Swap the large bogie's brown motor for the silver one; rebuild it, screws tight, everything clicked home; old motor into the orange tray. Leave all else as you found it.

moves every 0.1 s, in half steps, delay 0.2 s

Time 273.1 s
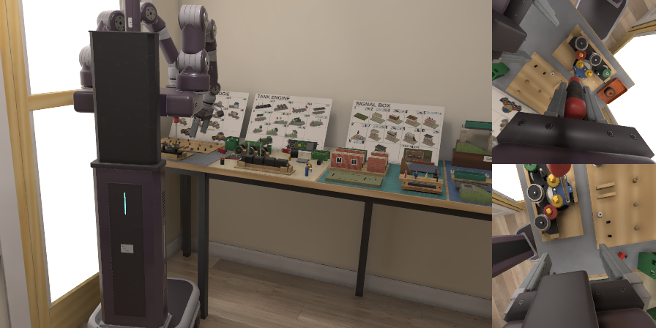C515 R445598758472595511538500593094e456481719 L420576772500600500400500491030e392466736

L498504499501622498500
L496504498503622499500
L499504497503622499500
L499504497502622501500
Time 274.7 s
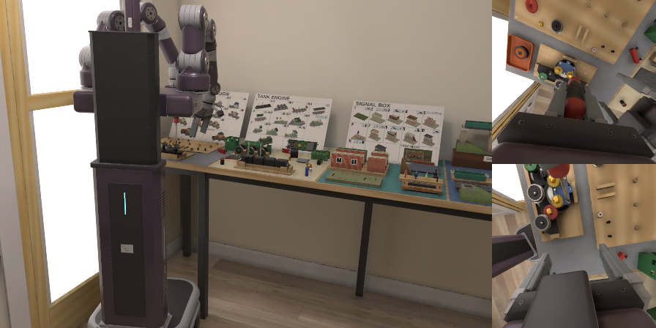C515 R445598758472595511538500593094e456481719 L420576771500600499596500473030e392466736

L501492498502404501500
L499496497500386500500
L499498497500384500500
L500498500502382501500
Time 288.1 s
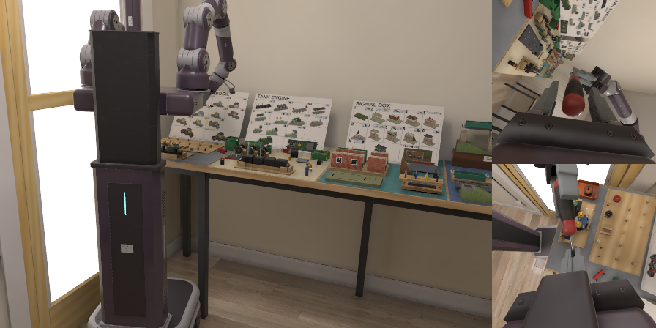C515 R448564761445584498495500600005e467458726 L426561760600507502506407537058e365489748

R554500505497512496500 L483498498
R549502509492530494500
R540502514488546492500 L501502503497492505500
R536502518487556491500 L506506510493480514500
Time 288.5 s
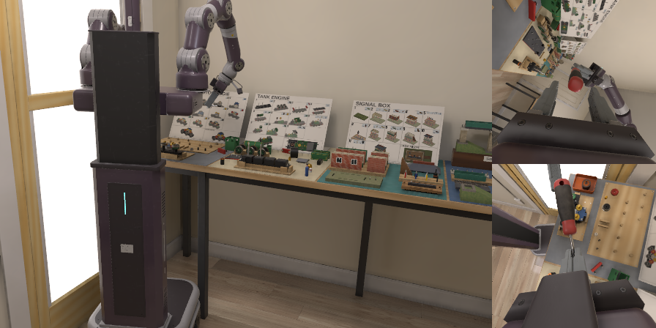C515 R457564762446584499498500600005e472459726 L419560760600507502506407537058e360488748

R533502519486562488500 L512512521490464524500
R533504519484562487500 L514518530486448536500
R533504519484562487500 L514522534483440543500
R534502517485562490500 L512522533482436545500
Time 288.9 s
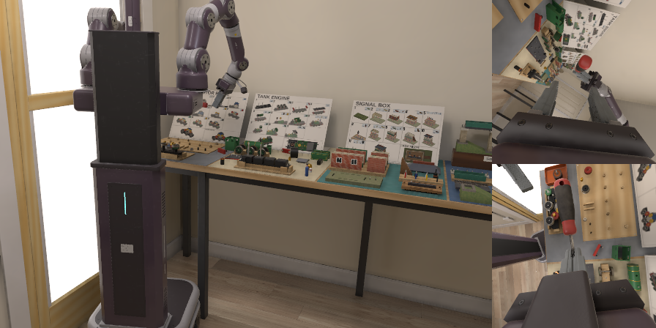C515 R465566766453588510537509593005e474458724 L421562763597517516509410542058e362484746

R536502518485564490500 L510522534481436546500
R536502518486564488500 L506520532483436547500
R534504517486562488500 L510528530477450546468
R534504517486562488500 L522546527462476548500
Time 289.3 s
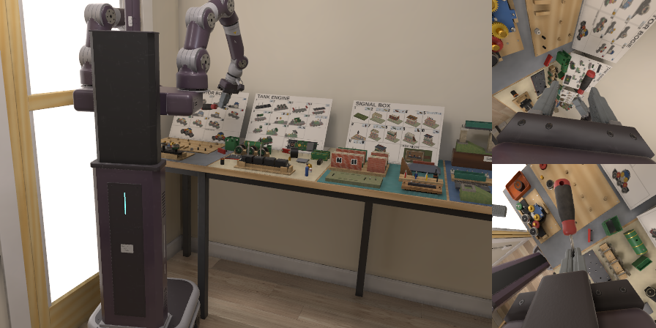C515 R473567770467593517575514564005e473457723 L424567770572548550513420558058e377471733

R534502517483564489500 L531558531451494549500
R534502517483564489500 L531560536445502551500
R534504517486562488500 L530558533444504550500
R531504513486562488500 L528556530442504549500
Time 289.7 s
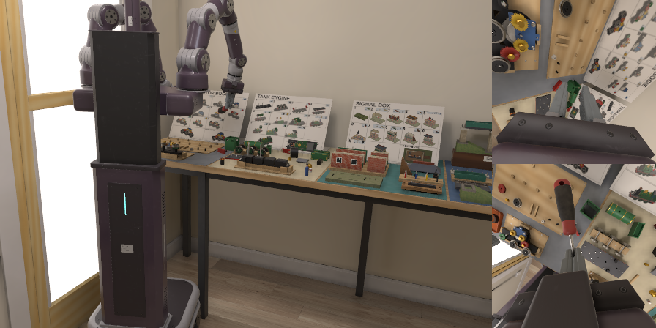C515 R481568774484597517597512522005e472456726 L429576777539579547523443579026e389467730

R529500510485558490500 L520560523450502542500
R525500508487550491500 L514570516464502531500
R516500504492536494500 L507586508479502519500
R506498501 L500598500
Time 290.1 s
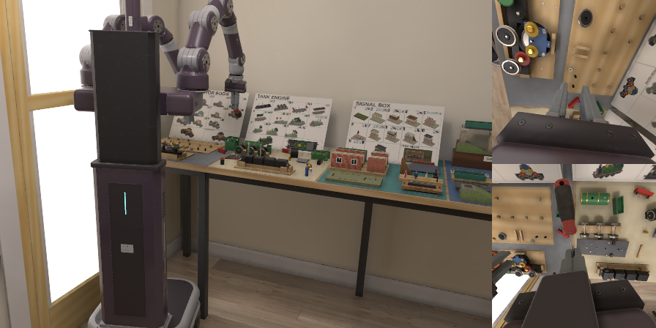C515 R488569777498599510597504477005e472457731 L435589785508599509538488592026e400481743

R499496497499504497500 L496588496
L496564496
L497536496
L496516498
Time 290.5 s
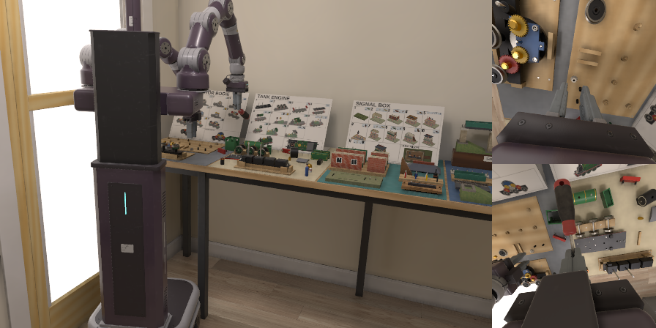C515 R491570778503600506592500461005e472459732 L437608786500600499539501592026e405502748

hold
hold
hold
L497498496
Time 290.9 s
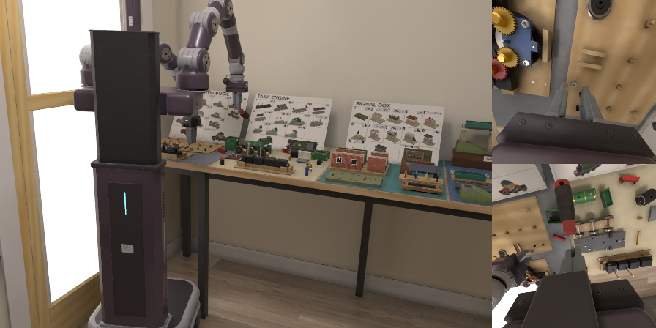C515 R491570778503600505592499461005e472459733 L437613786500600500539500592026e405506748

hold
R496496498 L498498495
hold
R497496496 L497496496
L496496498
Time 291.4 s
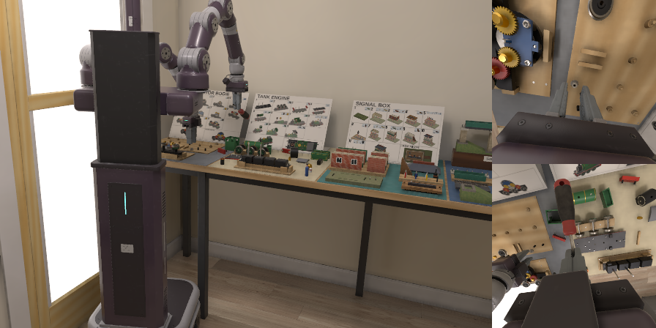C515 R490569778503600506592499461005e471459732 L437613785500600500539500592026e405506748

hold
L498502499
L500512500
L499524502500498500500
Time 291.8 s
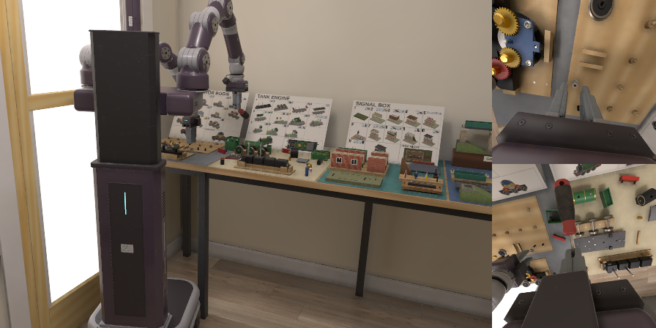C515 R490569778503600506592499461005e471458732 L436613785500600500539500592026e405505748

L499532502
L498530499
L497518496
hold
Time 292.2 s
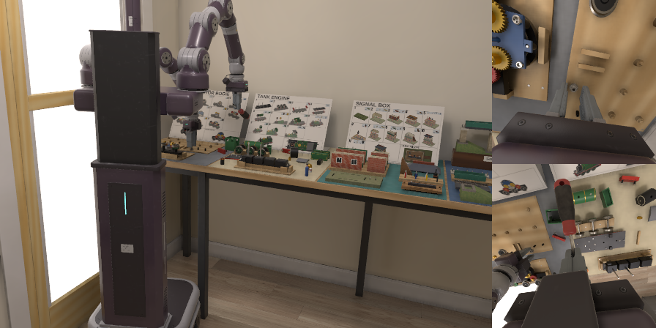C515 R490569778503600506592499461005e471458732 L437619786500600500538500592026e405510749

hold
L498498499
hold
L498498499500500500474
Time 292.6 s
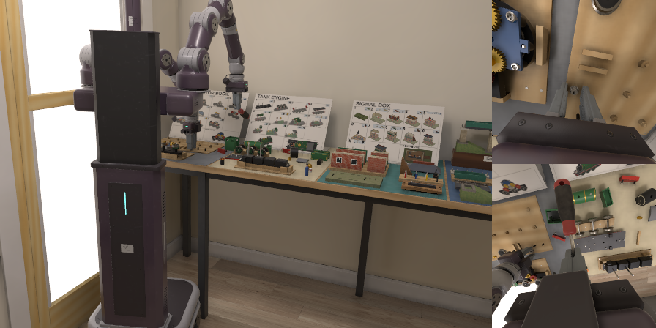C515 R490569778503600506592499461005e471458732 L437620786500600500538500592026e405512749

hold
hold
hold
L498490499
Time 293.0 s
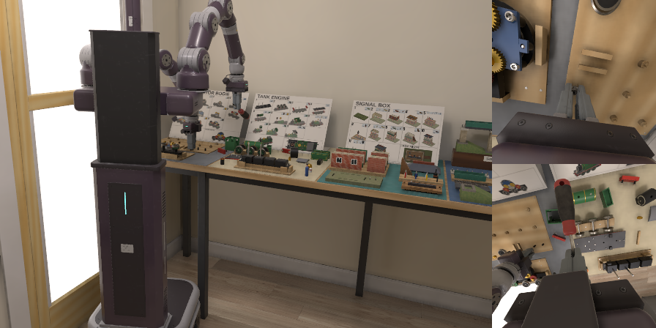C515 R490569778503600506592499461005e471458732 L437620786500600500538500592011e405513749

L498476499
L496454496
L490428493
L470424485
R496496498 L439444469
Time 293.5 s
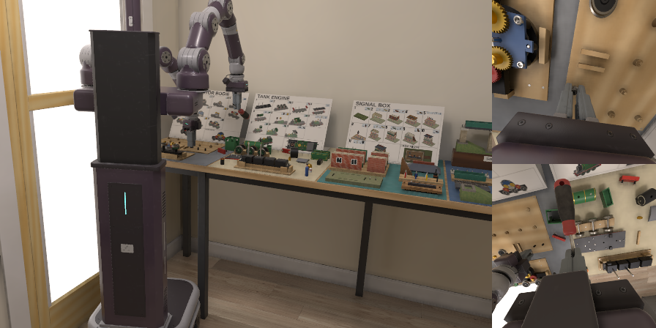C515 R490569778503600505592499461005e471458732 L436616786500600500538500592011e405508749

L418470459
L411486455
L424496460
L447504471
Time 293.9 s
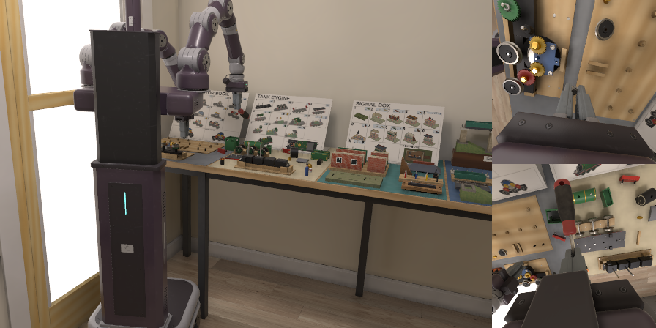C515 R490569778503600505592500461005e471458732 L426604781501600501538499593011e400491747

L470504485
L486502493
hold
hold
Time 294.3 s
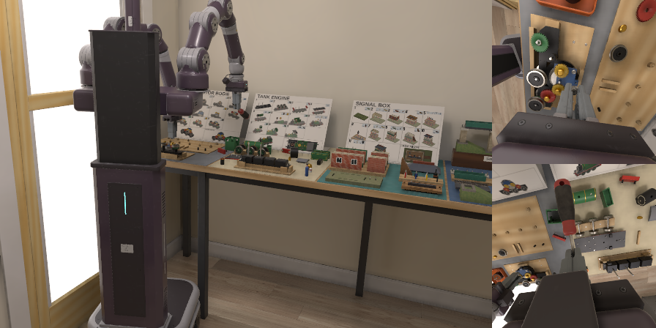C515 R490569778503600506592499461005e471458732 L414604775500600500538500592011e395486746

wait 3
L498498499
hold
hold
L494500490
L490504479
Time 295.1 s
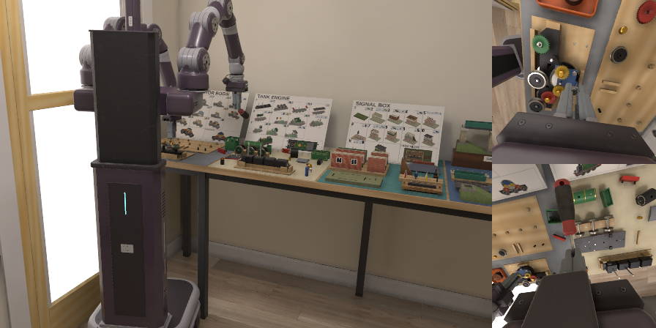C515 R490569778503600506592499461005e471458732 L414605775500600500538500592011e395486746

L486506470
L484506465
L488508476
L493510487
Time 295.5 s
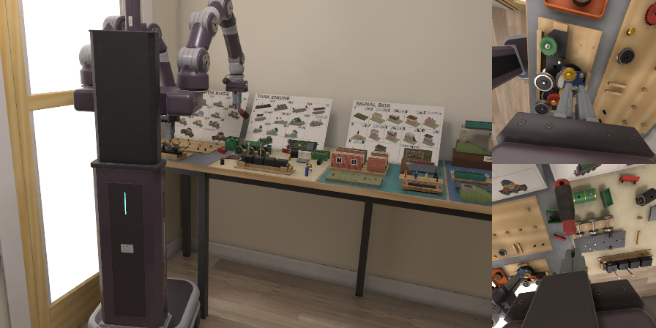C515 R490569778503600505592499461005e471458732 L412606771500600500538500593011e394486745

L497508496
L499508497
hold
L498500499
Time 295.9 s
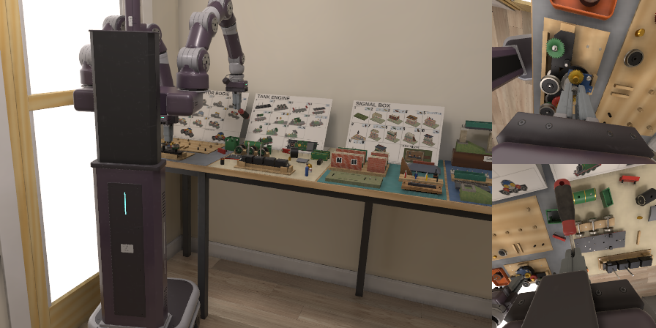C515 R490569778503600506592499461005e471458732 L411608768500600500538500593011e395486745

hold
hold
L498502499
L498508499
L498512499
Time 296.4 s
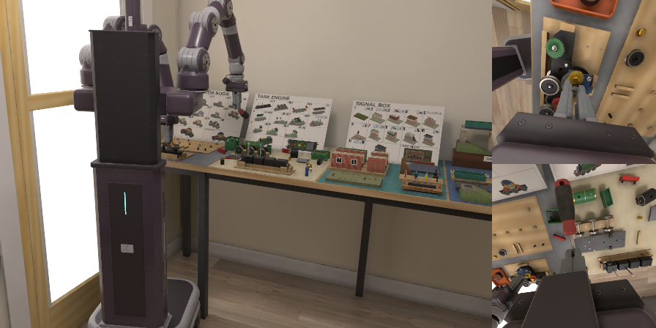C515 R490569778503600506592499461005e471458732 L411608768500600500538500592011e395487745

L498510499
hold
hold
L498502499500500500511
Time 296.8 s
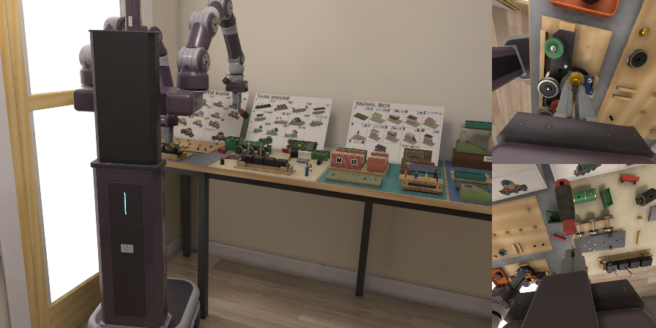C515 R490569778503600506592499461005e471458732 L411610768500600500538500592011e395489746

hold
hold
hold
L499490497
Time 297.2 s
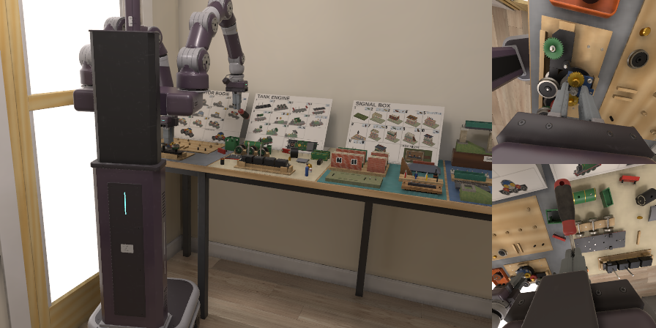C515 R490569778503600505592499461005e471459732 L411611768500600499538501592023e395489746

L499474497
L490464515501490498519
L474468547501470498500
L459478573500452500500
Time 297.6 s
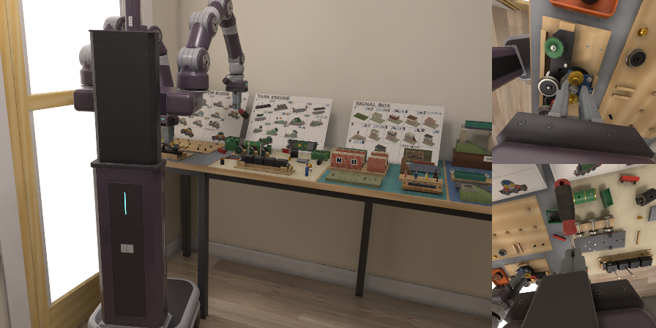C515 R490569778503600505592499461005e471458732 L411608768500600500538500592022e395487745

L452490590500442500500
L449498597500438500500
L448500599499436502500
L449498597501436503500
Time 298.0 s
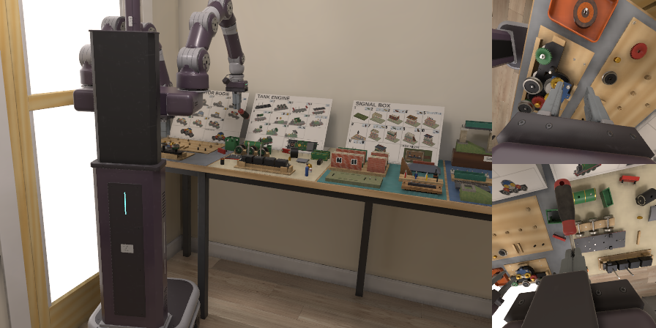C515 R490569778503600506592499461005e471458732 L404604782501600500509500600041e387486751

L449498597502436501500
L451512592502440501500
L458536580502448501500
L469550556502462501500
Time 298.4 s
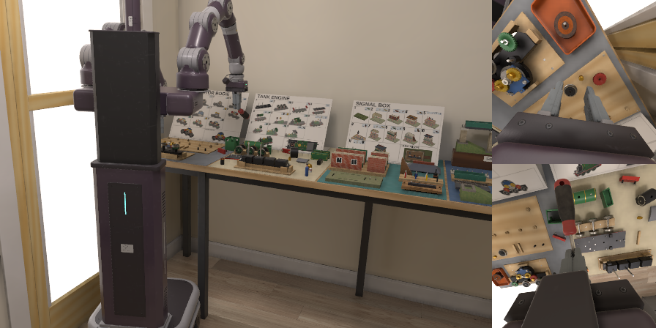C515 R490569778503600506592499461005e471458732 L394604803501600499463501593041e379494760

L484548528
L495534506
hold
hold
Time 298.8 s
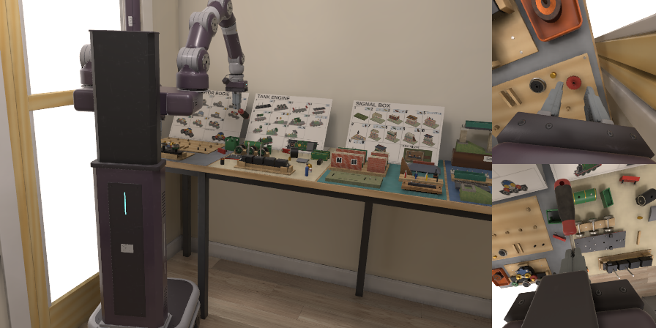C515 R490569778503600506592499461005e471458732 L387612816501600499439501579041e374509765

hold
hold
L503514499
L505528498
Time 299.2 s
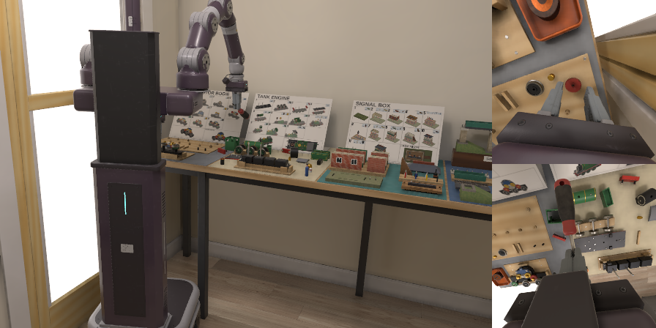C515 R490569778503600506592499461005e471458732 L387614816501600500439501579041e374511765

L504532497503498499500
L501530498
L499518497
L499506497500500500500
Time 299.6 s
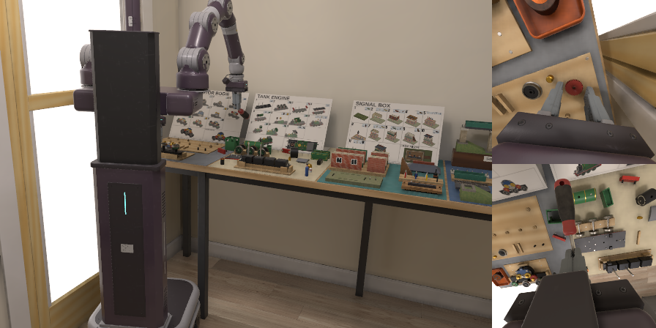C515 R490569778503600506592499461005e471458732 L388619816501600500439500579041e375515765

hold
hold
hold
L499498497500500500460
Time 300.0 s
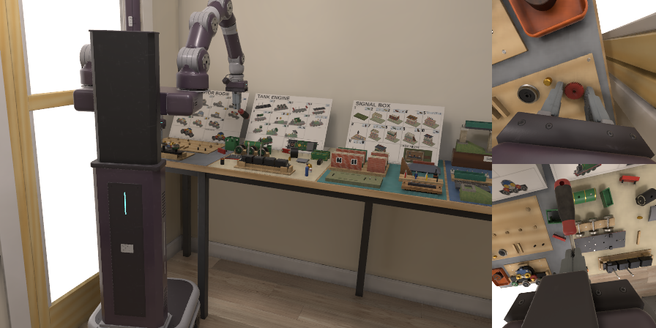C515 R490569778503600506592499461005e471458732 L388622816501600500438500579041e375518765

hold
hold
hold
L496488498
L496472498
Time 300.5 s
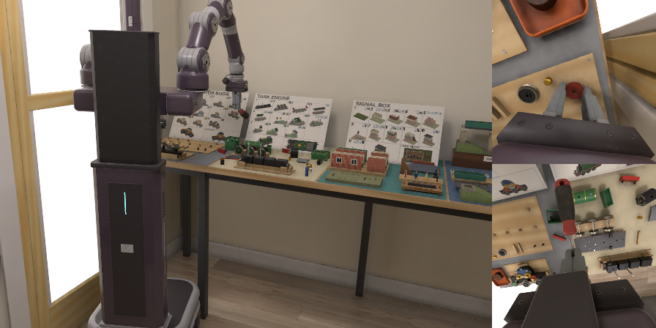C515 R490569778503600506592499461005e471458732 L388622816501600500438500579032e375518765

L499448493
L502422483
R499498497502500501500 L508418462
L514440427
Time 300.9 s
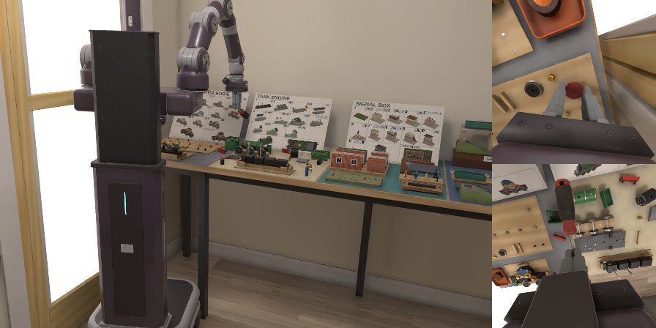C515 R490569778503600505592499461005e471458732 L388614815501600501438500579032e375512765

L521470401
L523488388
L523496388
L523498388
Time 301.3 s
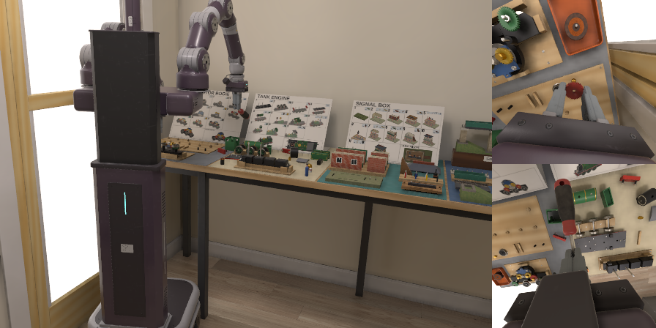C515 R490569778502600506592500461005e472458732 L392604800501600502438499579032e378493759

L523500388
L522500390
L515506411
L509518446
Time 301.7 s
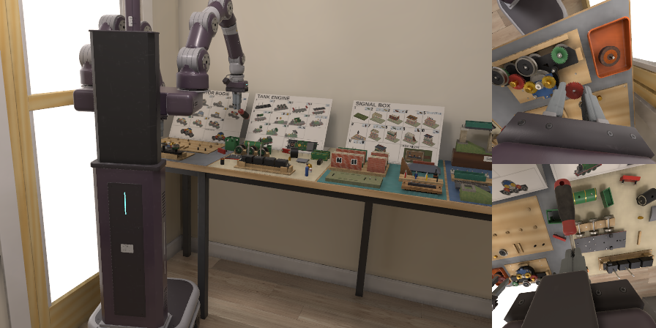C515 R490569778502600506592500461005e472458732 L397604777501600501438499579032e383484751

L504522475
hold
hold
hold
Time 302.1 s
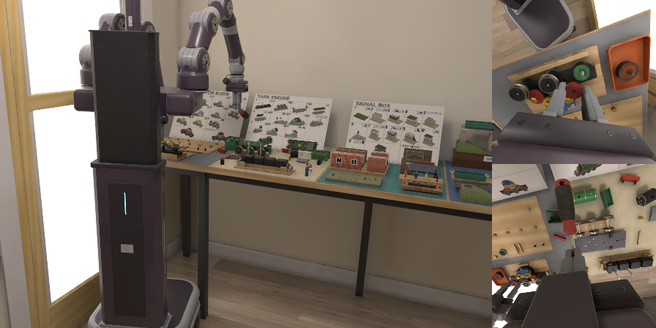C515 R490569778502600506592500461005e472458732 L400607767501600500438500579032e388484747

hold
L498504499
L498508499
L498510499
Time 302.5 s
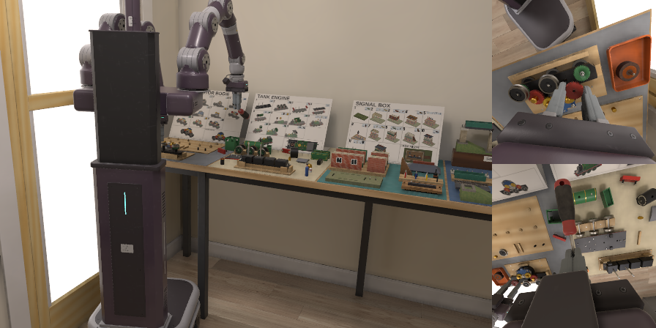C515 R490569778502600506592500461005e472458732 L400607767501600500438500579032e388484747

L498508499
hold
hold
hold
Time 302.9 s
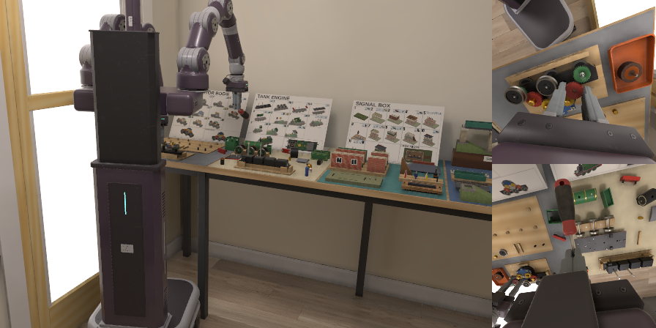C515 R490569778502600506592500461005e472458732 L400610767501600500438500579032e388486747

L498504499
L498510499
L496512498
L497512496
hold
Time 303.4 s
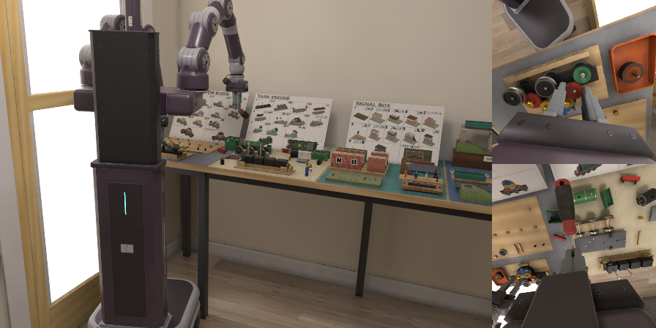C515 R490569778502600506592500461005e472458732 L399611767501600500438500579032e388487748

L499502497
hold
hold
L499502497500500500510
L499502497500500500504
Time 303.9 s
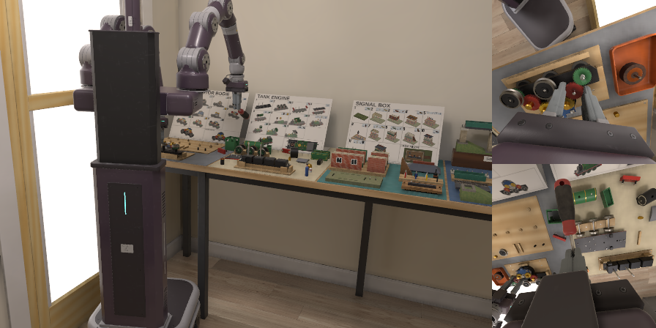C515 R490569778502600506592500461005e472458732 L399612767501600500438500579032e388488748

hold
hold
L498490499
L498474499
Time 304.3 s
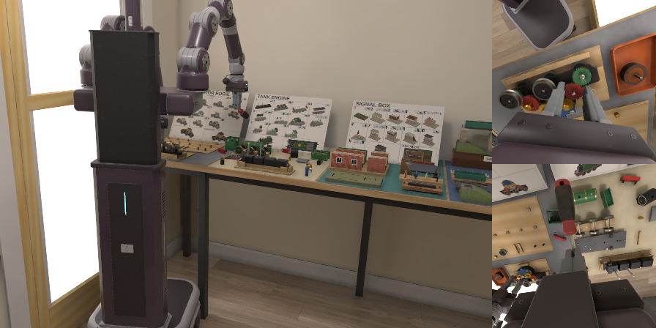C515 R490569778502600506592500461005e472459732 L399613767501600500438500579036e388489748

L495462513500506500491
L491456540500514500500
L486464569500522500500
L482482589500528500500
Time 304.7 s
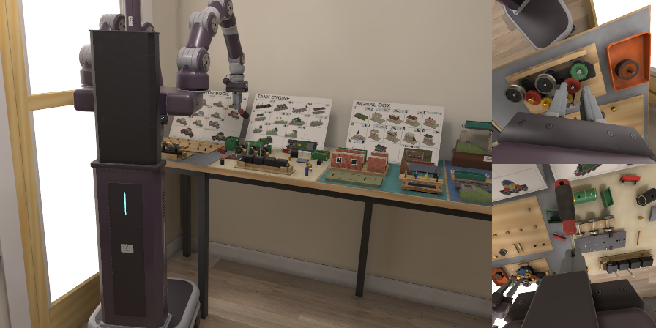C515 R490569778502600506592500461005e472458732 L399607769501600500441500581027e387485747

L480496602500532500500
L480500606500534500500
L480514597500530500500
L484538581502526501500
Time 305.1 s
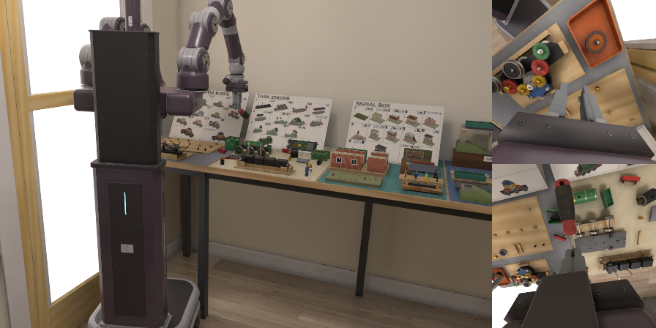C515 R490569778502600506592500461005e472458732 L396604789501600500459501591027e382486753

L488552555502518501500
L494548526
L497532505503502499500
L499514497
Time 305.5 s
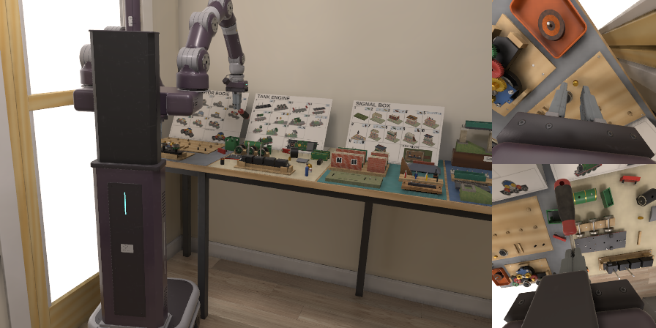C515 R490569778502600506592500461005e472458732 L393612804500600498475502597027e379500761

hold
hold
hold
L503512499
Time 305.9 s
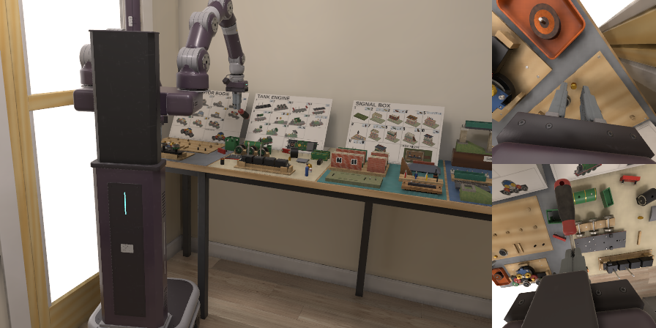C515 R490569778502600506592500461005e472458732 L393614804501600499475501597027e378504762

L504526500
L503532499
L501530498
L499518497
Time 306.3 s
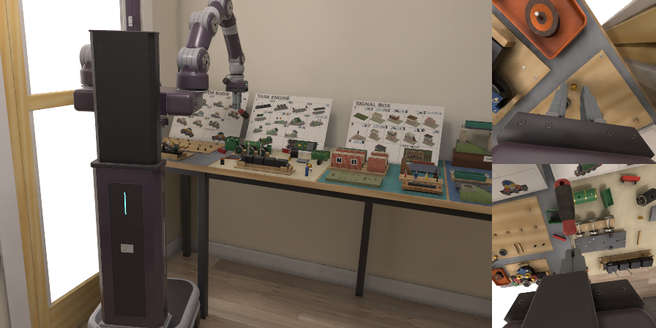C515 R490569778502600506592500461005e472458732 L393618805500600499475501597027e379507762

L499506497
hold
hold
L498498499502500501473
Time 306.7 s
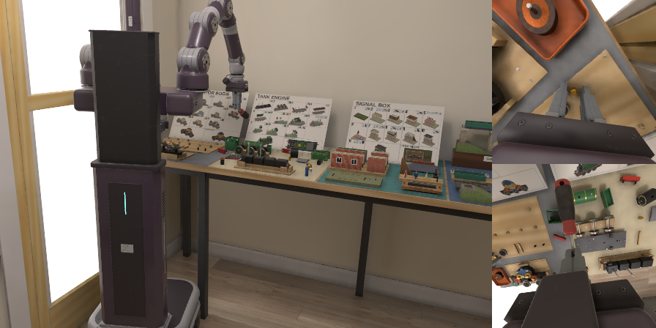C515 R490569778502600506592500461005e472458732 L393622805501600499475501597027e379511762

hold
hold
hold
L499494497
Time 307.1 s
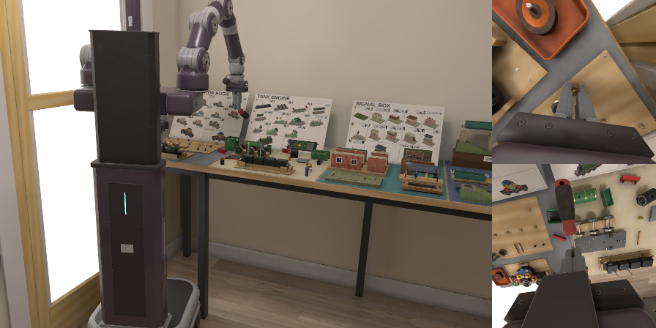C515 R490569778502600506592500461005e472458732 L393622805500600500475500597012e379511762

L499480497
L499462497
L500434491
L501416476
L506428443
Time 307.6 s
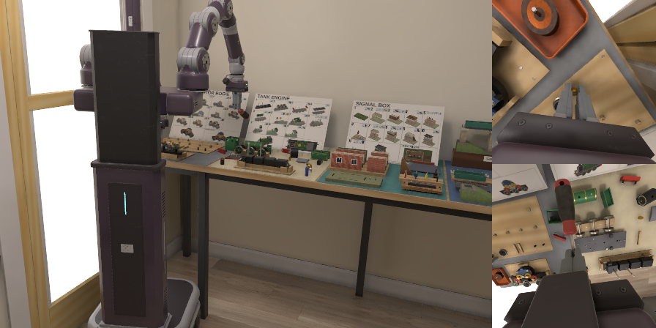C515 R490569778502600506592500461005e472458732 L394618805500600501475499597012e379507762

L511456411
L514480393
L514492388
L513498390
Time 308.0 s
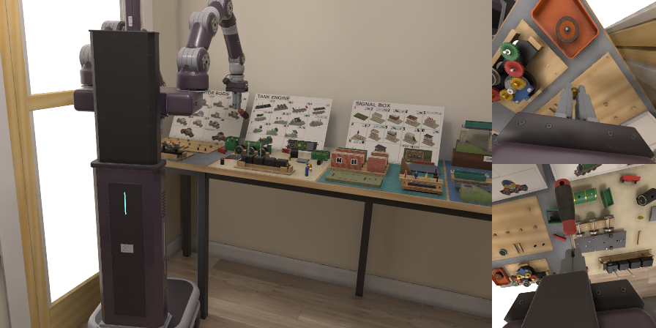C515 R490569778502600506592500461005e472458732 L395605794500600501475499597012e381490756

L514502397
L509514428
L504522462
L499518484
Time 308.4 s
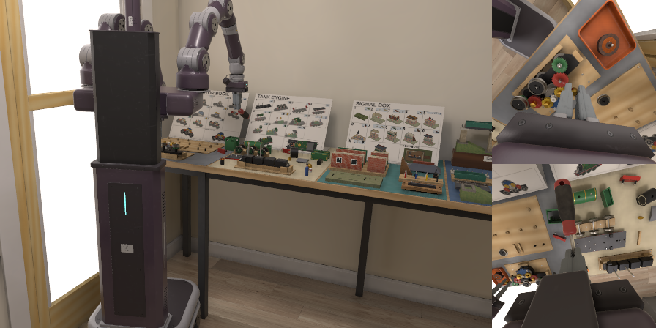C515 R490569778502600506592500461005e472458732 L399604772500600501475499597012e386482747

hold
hold
hold
L497502496
